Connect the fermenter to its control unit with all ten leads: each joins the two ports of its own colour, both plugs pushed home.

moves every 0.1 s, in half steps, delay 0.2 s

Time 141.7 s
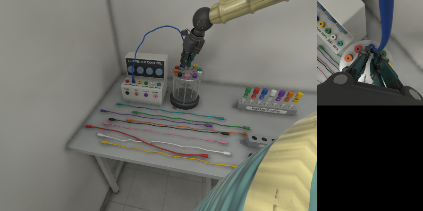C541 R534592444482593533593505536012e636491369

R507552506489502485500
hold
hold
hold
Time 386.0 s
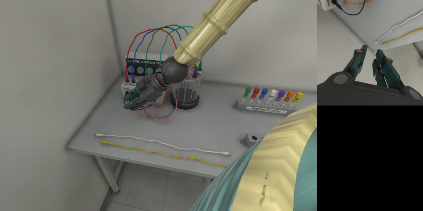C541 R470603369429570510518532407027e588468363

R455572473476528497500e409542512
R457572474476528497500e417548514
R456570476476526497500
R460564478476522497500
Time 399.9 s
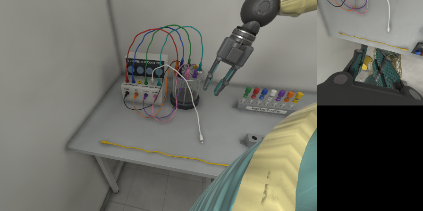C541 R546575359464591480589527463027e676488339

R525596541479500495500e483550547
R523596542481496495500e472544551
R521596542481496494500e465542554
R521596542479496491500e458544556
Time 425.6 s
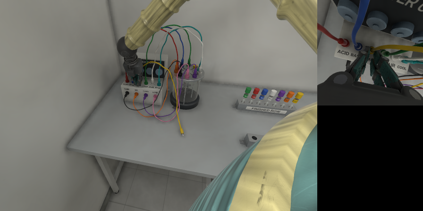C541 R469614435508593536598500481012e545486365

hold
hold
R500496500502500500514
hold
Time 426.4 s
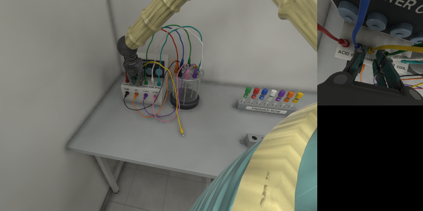C541 R469613436507593537598500481027e546486366

R493460468
R493432459
R493414459e523444470
R493404459498500500500e530444470
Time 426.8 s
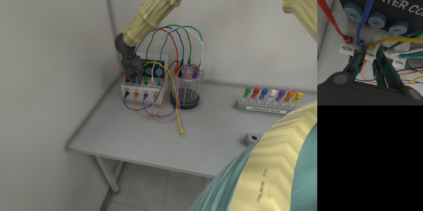C541 R468608431507593537598500481027e546482363

R495400460e528442466
R499402451497500497500e529444464
R508410440494500492500e531448464
R521432425487498487500e530456470
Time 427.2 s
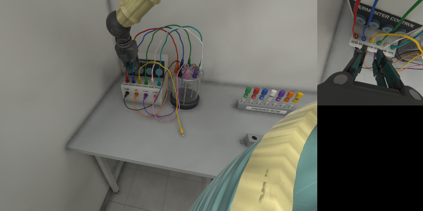C541 R467586422507593537598500481027e551469356

R534454414482496481500e528464476
R548482406479494477500e524476485
R555504404477492476500e520486492
R559518405475492476500e519492498
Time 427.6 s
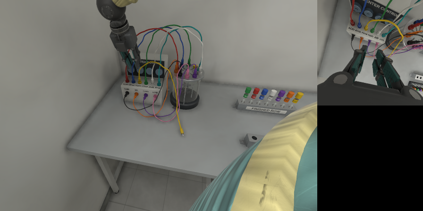C541 R473573404516595528598488484027e558458348

R561526405476490478500e522496503
R562530410477488484500e531498509
R564532410474486490500e540502515
R566540417473484492500e546512525
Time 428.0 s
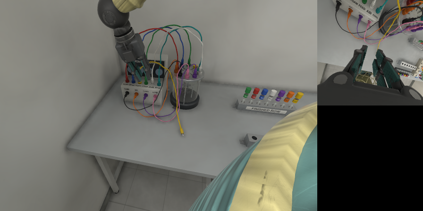C541 R486577384530594514595471495027e563455347

R569550426471482493500e549524536
R569560448468482497500e554540551
R568570471466480498500e557558564
R563580502467480501500e557578575
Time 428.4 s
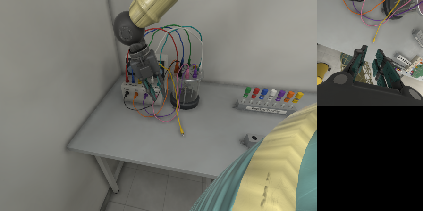C541 R500586367534594500593467514027e572457351

R554586533469484503500e556590577
R541582553470486507500e555594572
R534578565473488512500e557596564
R531576569474492515500e558600559
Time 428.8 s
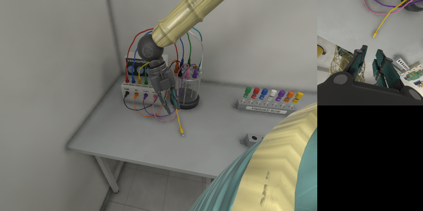C541 R513604370533592482590474534027e584472366

R529576568474496516500e558600550
R525566561476498515500e552592541
R520552548480498514500
R511528525
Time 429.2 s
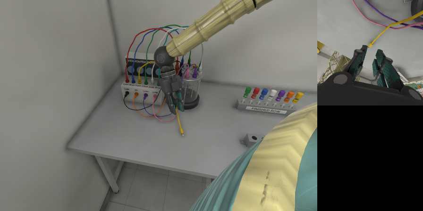C541 R520621385524590463590493542027e597494379

hold
R499496498502500500500
hold
R500502498500500500506
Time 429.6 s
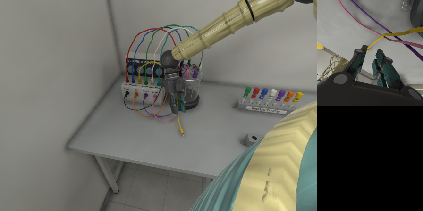C541 R522626389520588458590500543027e602505383

R505512481495500497500
R511524460489500493500
R517534442485502492500e498530510
R519540435483502492500e502534511
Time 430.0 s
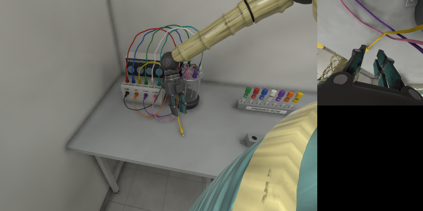C541 R523628387521587455590500543033e602505384

R517540442485500494500e495534511
R512536456489500495500e496530509
R508536473
R505534489
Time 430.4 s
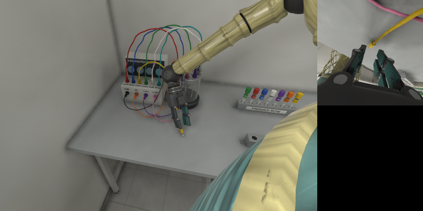C541 R527636374525580446591500542033e602512386

R501520496498500500500
hold
hold
hold
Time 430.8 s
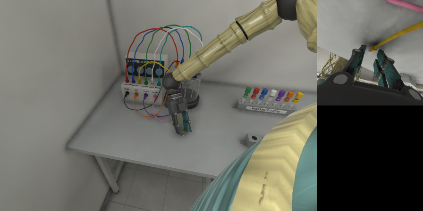C541 R528642371526579444591500542033e600516387

R500500500500500500468
hold
R500500500
hold
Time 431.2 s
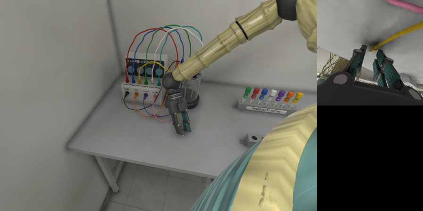C541 R528642371526579444591500542021e600516387

hold
hold
hold
R506486493500498500500
R516474485500494500500
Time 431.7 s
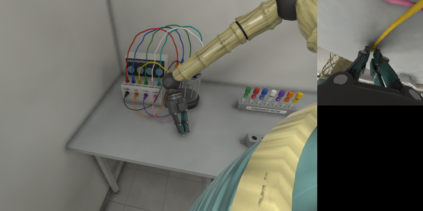C541 R528642371526579444591500542012e600516387

R530478470500486500500e520476492
R541492454500480500500e518484494
R548498452500478500500e516482493
R548500452500480498500e516482493
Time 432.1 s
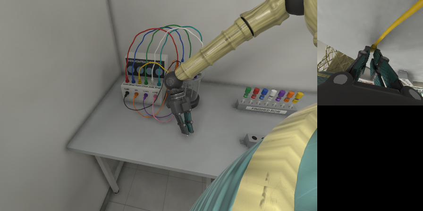C541 R533638367530579446587500549012e603513386

R546500453500480498500
R540504458498482500500
R525512473498488500500
R511520488500494500500
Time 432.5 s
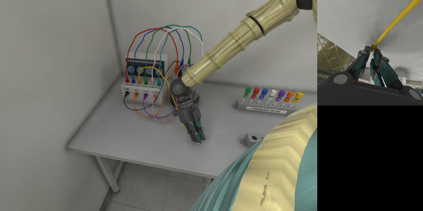C541 R543639356538579452579500562012e606509384

R503516497
hold
hold
hold
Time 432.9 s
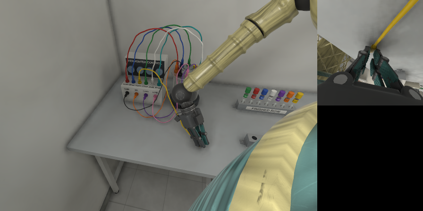C541 R546642354540579453576500565012e605510385

hold
R498500500500500500514
hold
hold
hold
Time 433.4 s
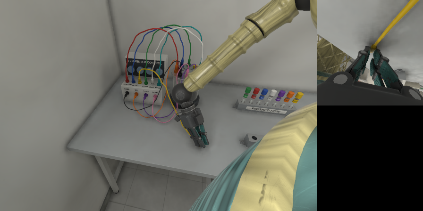C541 R545642354540579453576500565013e605510385

hold
hold
hold
hold
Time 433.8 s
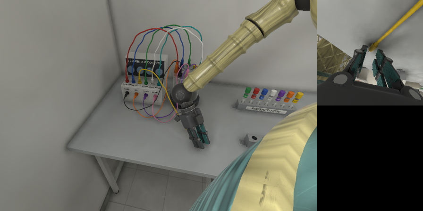C541 R545642354540579453576500565027e605510385

hold
R500478502e507492496
R494458509e512480491
R477458530499500498500e497484495
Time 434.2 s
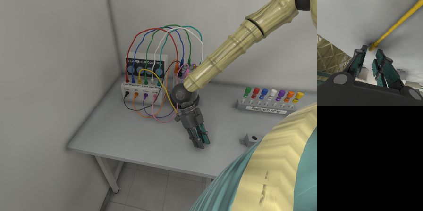C541 R545642354540579453576500565027e605510385

R462470551e477496501
R450478566497500497500e468502505
R449480568e462508506
R458484556499500498500e464508506
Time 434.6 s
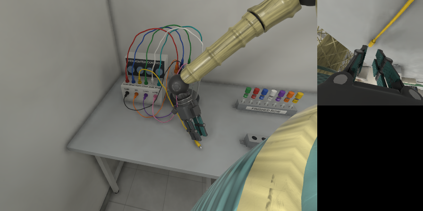C541 R541634360540578453576500565027e604506384

R468488542e472508504
R482494523
R494498507
hold
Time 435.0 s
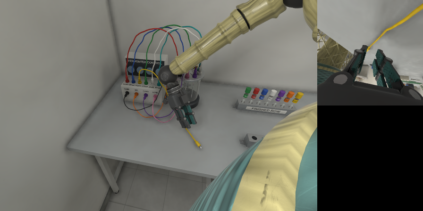C541 R532630373542577451576500565027e597508385

hold
R513508480495504497506
R527516461490508491500
R539522445484512488500e517526508
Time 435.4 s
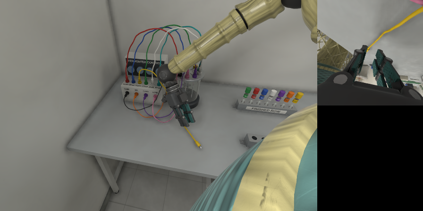C541 R531630374542577451576500565027e597508385

R545524439482516488500e527532508
R540526442484514488500e523532507
R533524454488512491500
R519528472491508494500
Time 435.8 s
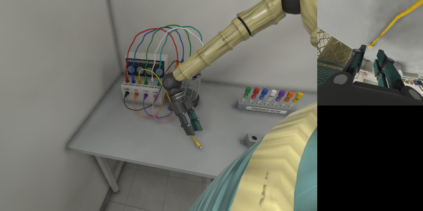C541 R539634363542568440581500558033e601513386

R509530488
R503518497
R500506498
hold
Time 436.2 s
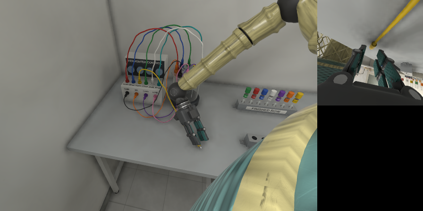C541 R544640356542562433585500553033e602518388

hold
R500500500500500500480
hold
hold
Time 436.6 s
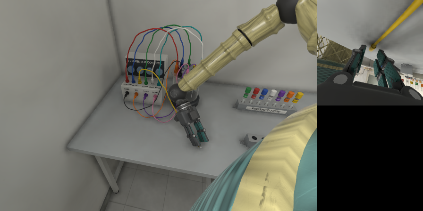C541 R544641356542562433585500553033e602519388

hold
R498500500499500498500
R498500501489500493500
R495502503480500487500e475540511
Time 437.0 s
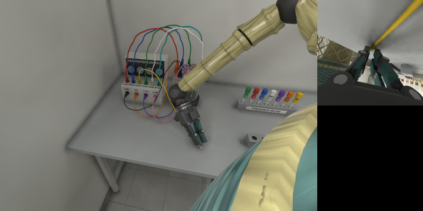C541 R544641356542562433585500553014e602519388

R494502507475500484500
R496504507475500484500
R497506503480500487500
R498508501487500493500
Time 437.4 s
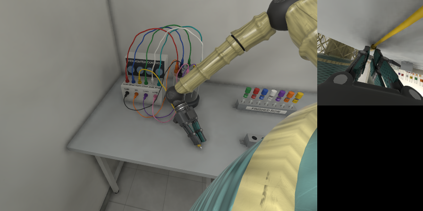C541 R543641357546549426585500553014e597525389

R500512502493500496500
R502514500
R502512499
hold
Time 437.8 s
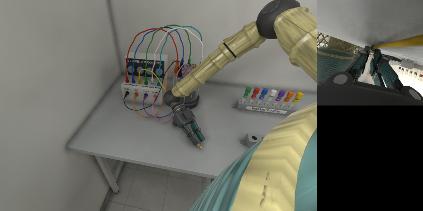C541 R542642358549537421585500553014e593532391

hold
R500506498502498500493
R500506498502498500493
R502506499502500500493
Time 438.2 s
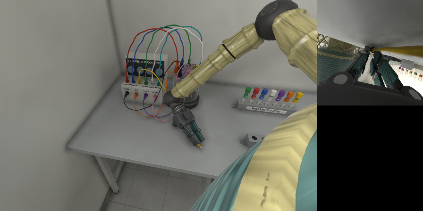C541 R542643358549537421585500553014e593532391

hold
hold
hold
R502480499e509486498
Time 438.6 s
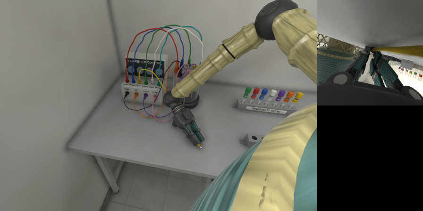C541 R542643358549537421585500553012e592532391

R502450499503498503500e518462494
R499422496507494512500e532430487
R498406491514490520500e546414480
R496398489516488526500e556406472
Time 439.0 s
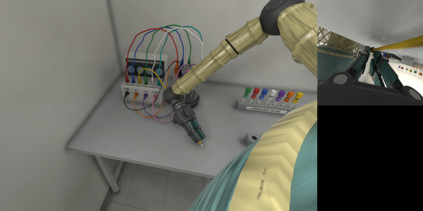C541 R543636357549539422584501554012e595528390

R497396487516486528500e563406465
R497394487514486528500e566414462
R497392487514486528500e569420459
R497392487514488530500e574428454
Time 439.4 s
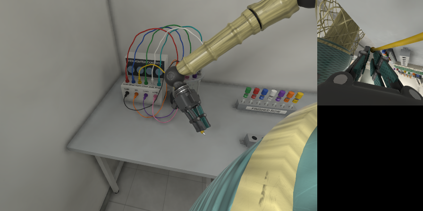C541 R542614355547558434577510563012e607508384

R497394487512488529500e573436451
R497394487510488527500e571446451
R497394487510486527500e571452451
R496392489508486527500e569460452
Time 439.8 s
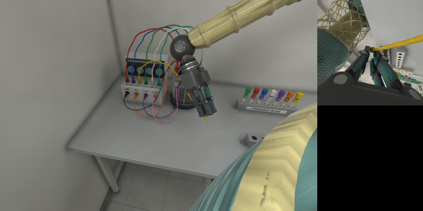C541 R542590352537575445567519572012e623491374

R496392491508486527500e564468453
R498394500508484528500e564478455
R501396506508482528500e563486457
R502402517508482528500e560496464
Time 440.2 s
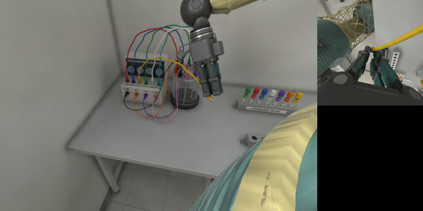C541 R541566349526585455554526580012e638482363

R504412528507480530500
R505424540507480530500
R507434549508480528500
R510448562508480528500
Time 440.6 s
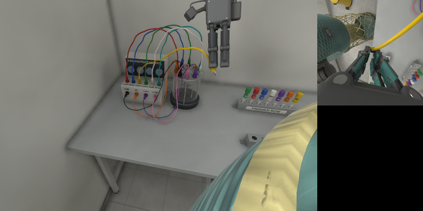C541 R542545354511592463534531589012e652480354

R512460573510478529500e540540497
R515474586510478529500e536548504
R519488597510478529500
R519502603508480527500
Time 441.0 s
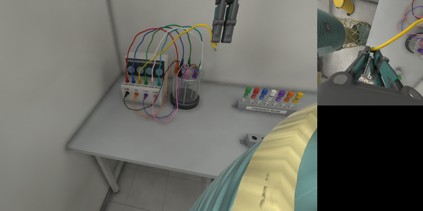C541 R545535368496595470512531594012e661486351

R519512605509480523500
R517522604508482520500e510544519
R517530603508484518500e506544520
R519534603509484514500e497538522
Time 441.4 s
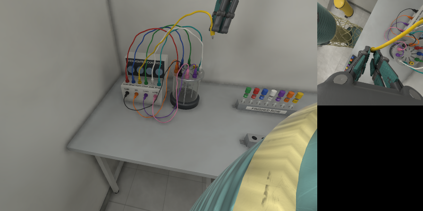C541 R550535391481594473492526596012e666495353

R519534603509482512500
R517534603509482512500
R515534602512484511500
R517534603512486509500e480526526
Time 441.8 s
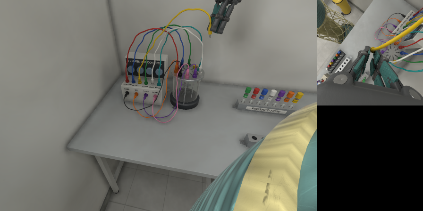C541 R554542414474593474476519595012e666504358

R518536601512484509500e477528528
R516542600512484509500e473526529
R511548595513486507500e471526528
R502562581513488505500e473530527
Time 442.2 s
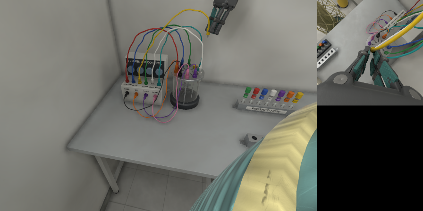C541 R559549436469593478463510592012e661509364

R492576560511490505500e475534527
R481586528508494502500e485534519
R471590500504498501500e495532513
R470578487e498524508
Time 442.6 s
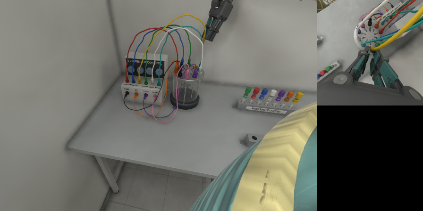C541 R559564452467593482455501589012e655516370

R475560486e499520506
R486534491
hold
hold
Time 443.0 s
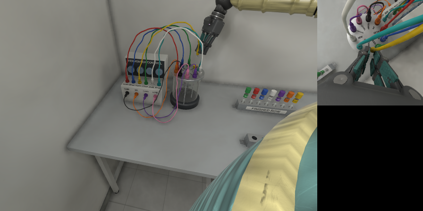C541 R554579450467593483454500589012e654522372

hold
hold
R498500500
hold
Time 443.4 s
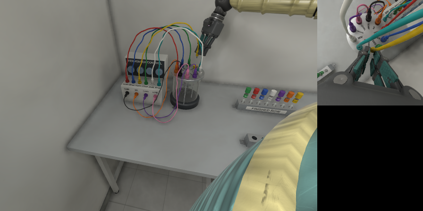C541 R554580450467593483454500589012e654522372

hold
hold
R499502498
R499518496
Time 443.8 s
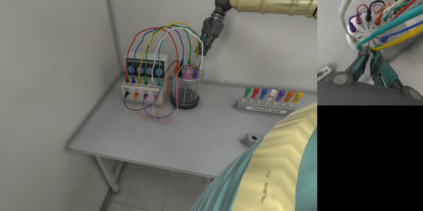C541 R554580450467593483454500589012e654522372

R499536496
R499540496
R499534498
R499524498
